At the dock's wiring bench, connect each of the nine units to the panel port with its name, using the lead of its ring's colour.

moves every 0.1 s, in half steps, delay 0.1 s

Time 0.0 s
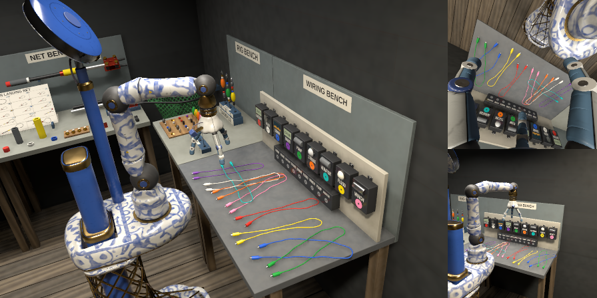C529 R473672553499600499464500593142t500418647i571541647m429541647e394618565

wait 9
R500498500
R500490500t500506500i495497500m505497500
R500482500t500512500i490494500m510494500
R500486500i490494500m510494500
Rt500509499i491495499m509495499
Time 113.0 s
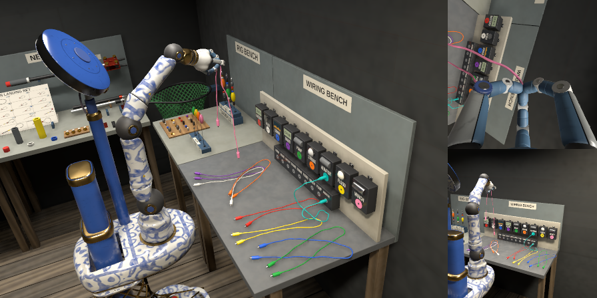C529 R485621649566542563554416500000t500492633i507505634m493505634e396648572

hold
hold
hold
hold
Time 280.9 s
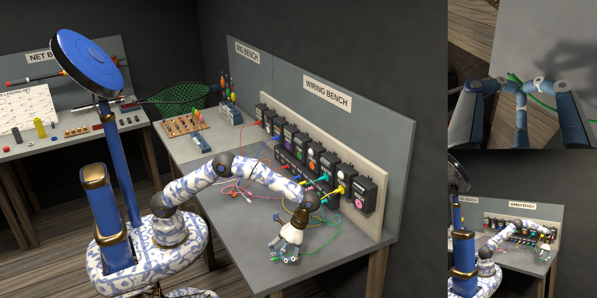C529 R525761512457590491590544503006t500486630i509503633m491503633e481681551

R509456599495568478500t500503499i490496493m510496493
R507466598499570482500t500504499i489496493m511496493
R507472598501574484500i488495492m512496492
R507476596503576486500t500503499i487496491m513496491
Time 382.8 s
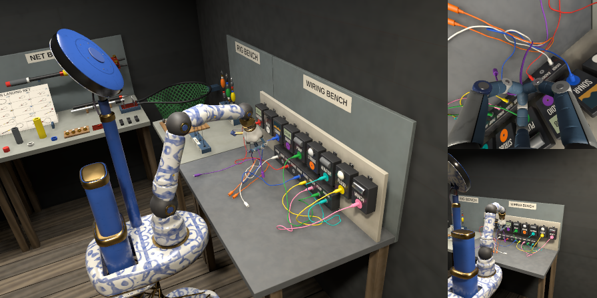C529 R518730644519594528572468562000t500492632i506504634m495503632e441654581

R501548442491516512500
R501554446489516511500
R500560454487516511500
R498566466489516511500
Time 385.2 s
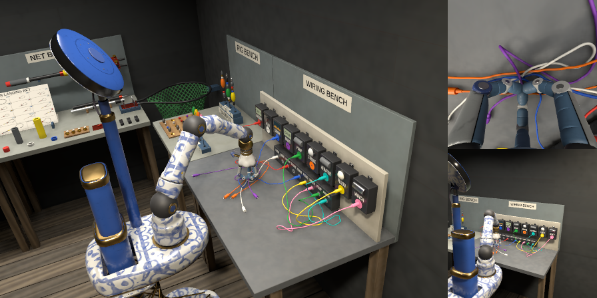C529 R505773654500600500594500534000t500492633i506504634m495503632e453670606

Rt500475504i524513504m474514505
Rt500475504i524513504m475514504
Rt500487501i513507501m487508501
Rt500495500i505503500m495503500
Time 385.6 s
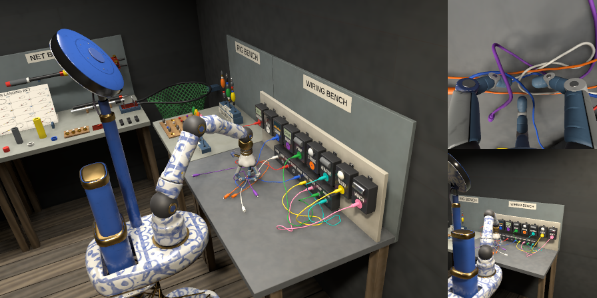C529 R505773654500600500594500534051t500466637i528516637m471516637e453670606

hold
hold
hold
hold
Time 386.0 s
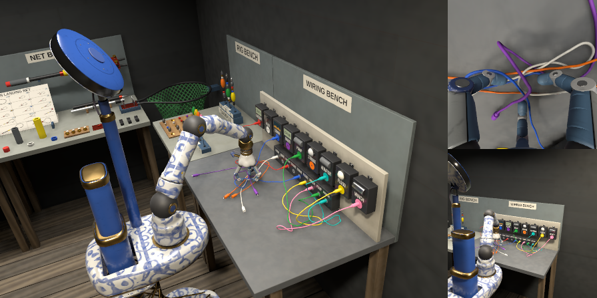C529 R505773654500600500594500534055t500465637i531518637m469518637e453670606

hold
hold
hold
hold
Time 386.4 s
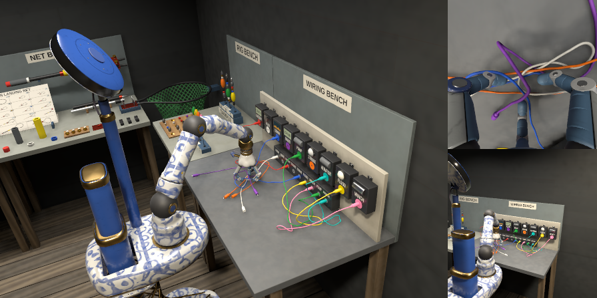C529 R505773654500600500594500534056t500464636i531518637m469518637e453670606

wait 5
R500492500
R500482500
R498464500
R498446500
R500442500
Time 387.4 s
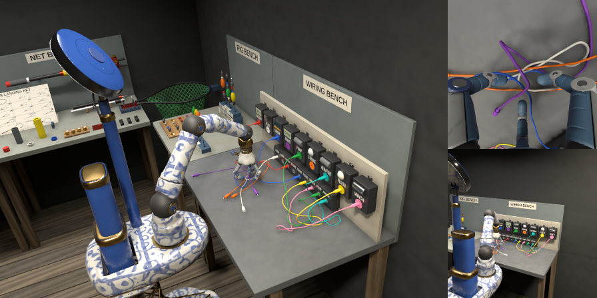C529 R505767654500600500594500534056t500464636i531518637m469518637e451668604

R502456500
R500476498
R500490498
R500496500
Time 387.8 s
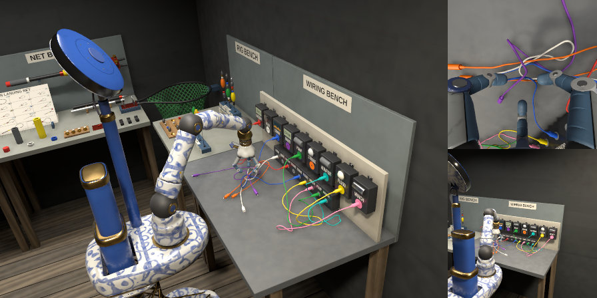C529 R505759654500600500594500534056t500464636i531518637m469518637e450666602

hold
hold
R500500494498494498500t500506496i495497496m505497496
R501500488496484498500t500511496i490495496m510494496
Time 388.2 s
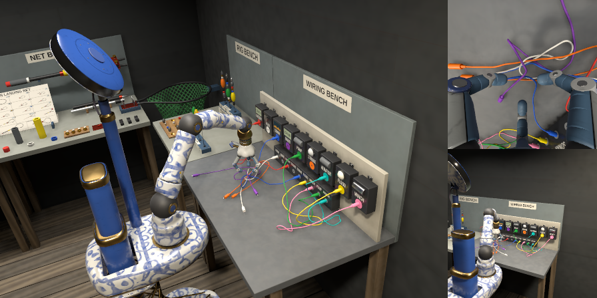C529 R505759654500600499594500535054t500465636i530517636m469518636e449666602

R503498480490468497500t500511497i490494497m511494497
R503498472484454497500i492495499m509495499
R504500468478440499500i495497499
R504500464472430499500t500502499i495497499m505497499
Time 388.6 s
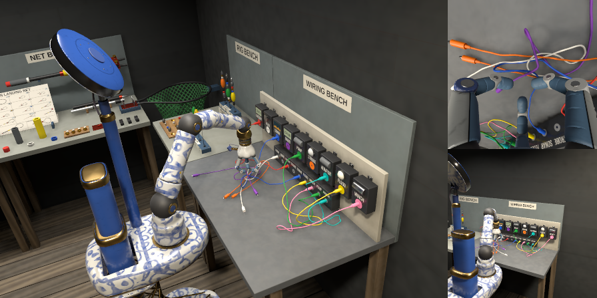C529 R505759649503600491581503559032t500476633i521512633m480512633e449666601

R504502466470428502500t500504500i496498500
R504502468470428506500t500502499i499499499m501499499
R504504468467428510500t500505498i496498497m504497497
R504508468465428512500t500503500i499499500m501499500
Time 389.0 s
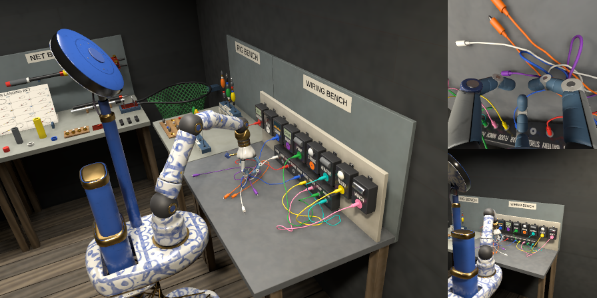C529 R507759640510595471533524591023t500479632i517509632m483509632e450667603

R504514470465430516500t500501500i496498499m503498499
R503520474465434518500t500504498i492496496m507496496
R503526480467442518500t500500501i499500500m501500500
R503530488473452517500t500504499i496498498m504498498
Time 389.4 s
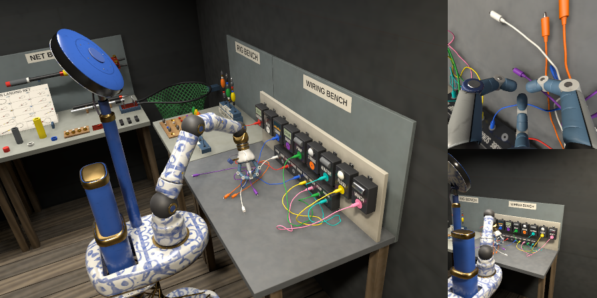C529 R508763634517587454483548586012t500483631i511506629m489506629e452670606

R502528494486472509500t500499502i505503503m496503503
R500524496494490504500
R498514498
R500506500500500500500
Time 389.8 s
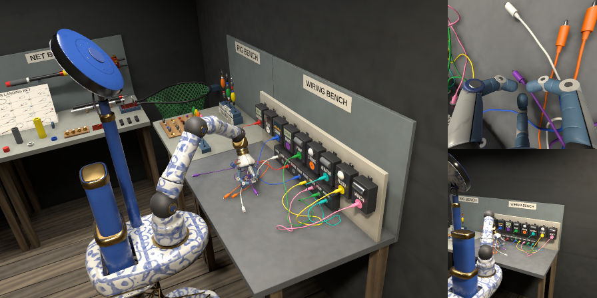C529 R508768633519585450470553579018t500482632i514508632m486508632e454673608

hold
hold
R504502496500504500500
R508506492500508500500
R514514491500514500500
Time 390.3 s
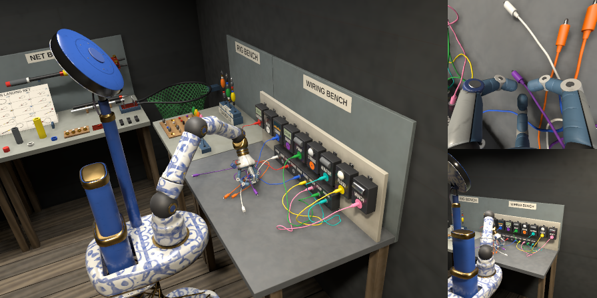C529 R508768633518585450471553580020t500482633i516509632m485509632e455674609

R517518489500518500500
R514524491500516500500
R508526494500510498500
R502524496
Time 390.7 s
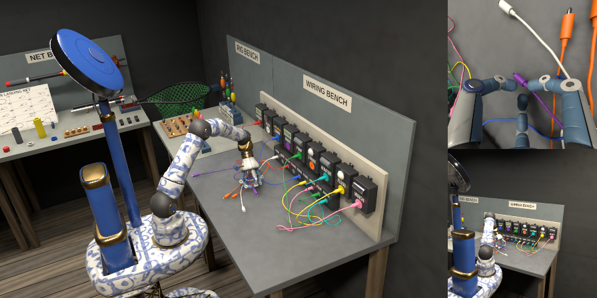C529 R511773631512585448480553582020t500482633i516509632m485509632e458678610

R500520498i500500501
R500514500
R500508500
R500504500i500501500
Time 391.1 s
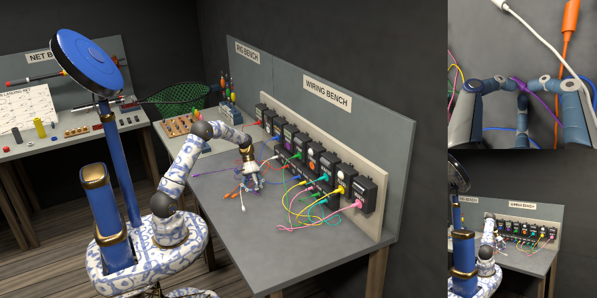C529 R511776630512585448481553583020t500482633i516508633m485509632e459679611

Rm500500501
hold
hold
R498500500t500501500
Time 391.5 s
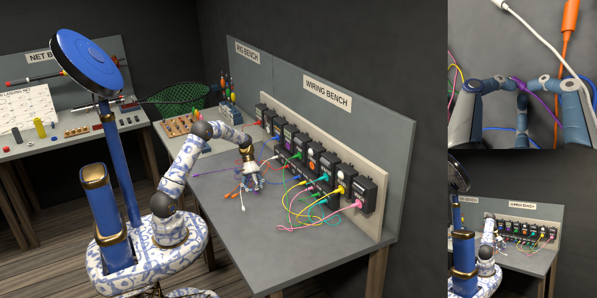C529 R511776630512585448481553583020t500482633i516508632m485508632e459679611

R498498502i500502501m499501501
R496498504
R494498504
R494502504
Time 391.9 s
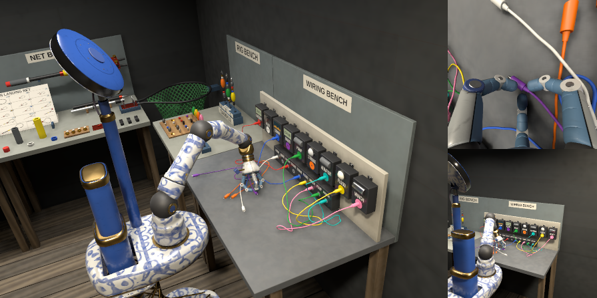C529 R511776631512585448481553583020t500482632i515509633m484509633e458679611

R498506502m500500499
hold
hold
R500504498
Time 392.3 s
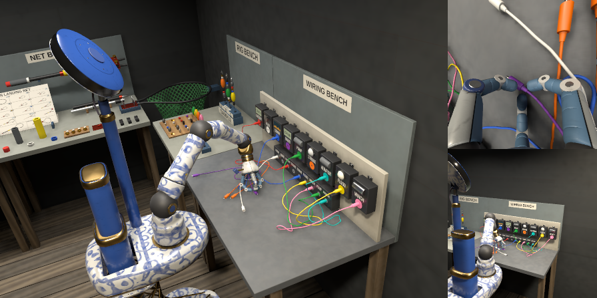C529 R510776631512585448481553583019t500482632i515508632m484509632e458679612

Rt500499500i498500500m502499500
Ri496498500m504498500
hold
Ri496498500m504498500
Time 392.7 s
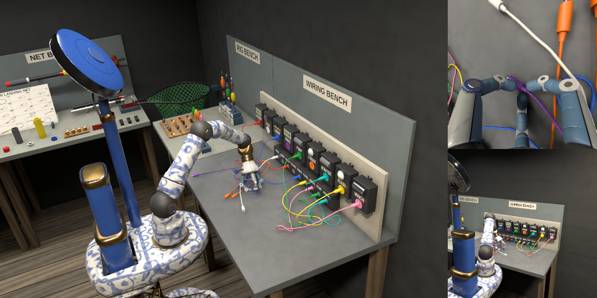C529 R510776631512585448481553583016t500481632i513507632m487507632e458679612

Ri496498500m504498500
Ri496498500m504498500
Ri496498500m504498500
Ri500501500m504498500
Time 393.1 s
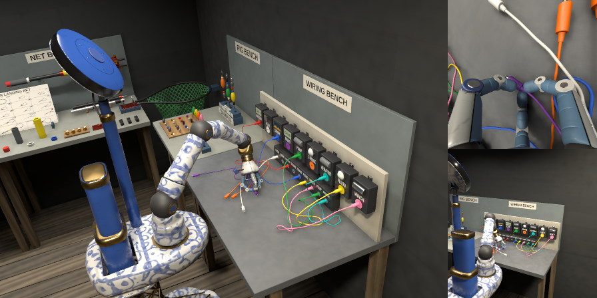C529 R510776631512585448481553583011t500481632i510505633m490505633e458679612

Rt500503499i496498497m504498497
Rt500505498i494498496m505498496
hold
hold
